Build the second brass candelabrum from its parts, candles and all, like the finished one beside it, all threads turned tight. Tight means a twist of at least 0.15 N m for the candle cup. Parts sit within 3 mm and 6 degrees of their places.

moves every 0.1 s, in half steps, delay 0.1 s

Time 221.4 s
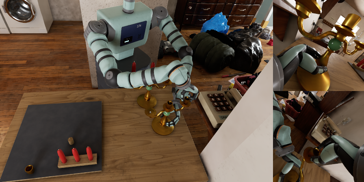C545 R573652390502600499600498498017t513518605i513557606m505538558e483636406 L551686383415526454452499588032t513485605i518441605m504440605e589649491

Rt493499500i507502500
Rt486503500i513497500
Rt484507500i516493500
Rt488509499i510493499
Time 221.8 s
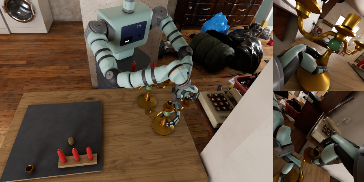C545 R573652390502600499600498498020t508516605i518560606m505538558e483636406 L551686383415526454452499588032t513485605i518441605m504440605e589649491

Rt497510499i503492499
Rt505511499i496490498
Rt508510500i494490498
Rt508505500i495493498
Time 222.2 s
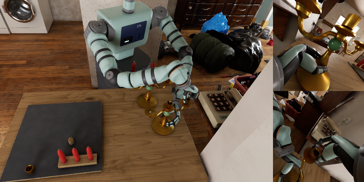C545 R573652390502600499600498498006t498526605i527551606m505538558e483636406 L551686383415526454452499588032t513485605i518441605m504440605e589649491

Rt508504500i495494498
Rt509504500i494494498
Rt509504499i493494498
Rt510505499i492494498
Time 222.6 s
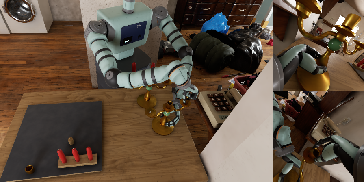C545 R573652390502600499600498498007t501525605i525552606m505538558e483636406 L551686383415526454452499588032t513485605i518441605m504440605e589649491

Rt511506498i493494497
Rt511507498i493493497
Rt511508498
Ri497492498
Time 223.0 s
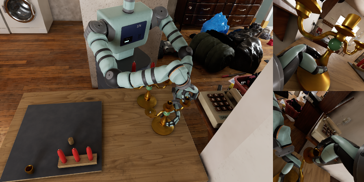C545 R573652390502600499600498498013t507521605i517555606m505538558e483636406 L551686383415526454452499588032t513485605i518441605m504440605e589650491

Rt505499500i498502500
Rt503497499i498505500
Rt502496500i499506500
Rt496498500i504504500
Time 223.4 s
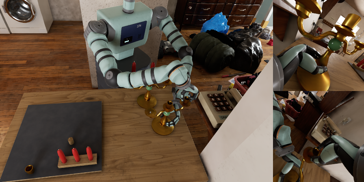C545 R573652390502600499600498498017t513518605i513556606m505538558e483636406 L551686383415526454452499588032t513485605i518441605m504440605e589650491

Rt489501500i511500500
Rt483506500i515495500
Rt485508499i513493500
Rt493509500i506492500
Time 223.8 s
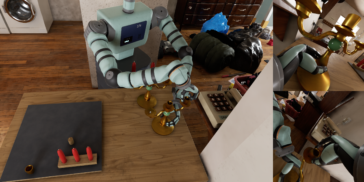C545 R573652390502600499600498498019t504517605i522559606m505538558e483636406 L551686383415526454452499588032t513485605i518441605m504440605e589650491

Rt502510500i498490499
Rt507511500i494489498
Rt509507500
Rt508505500i495493498
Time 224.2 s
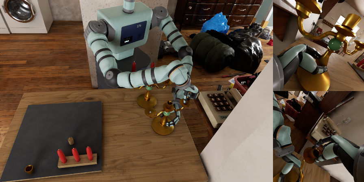C545 R573652390502600499600498498006t498526605i527550606m505538558e483636406 L551686383415526454452499588032t513485605i518441605m504440605e589649491

Rt509504500i495494498
Rt509504499i493494497
Rt510505498i493495497
Rt511505498i493494497
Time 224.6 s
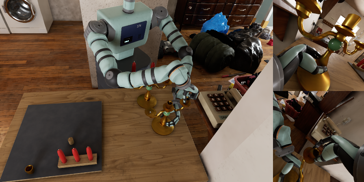C545 R573652390502600499600498498008t502525605i524552606m505538558e483636406 L551686383415526454452499588032t513485605i518441605m504440605e589649491

Rt511506498i493494498
Rt511507498i494493498
Rt509509498
Rt505500500i497501500
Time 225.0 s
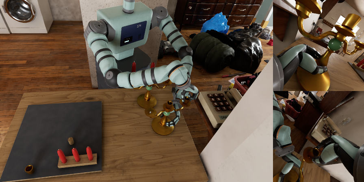C545 R573652390502600499600498498014t509520605i515555606m505538558e483636406 L551686383415526454452499588032t513485605i518441605m504440605e589650491

Rt503497500i498504500
Rt503496500i499506500
Rt499497500i501505500
R499498502t492500500i508502500
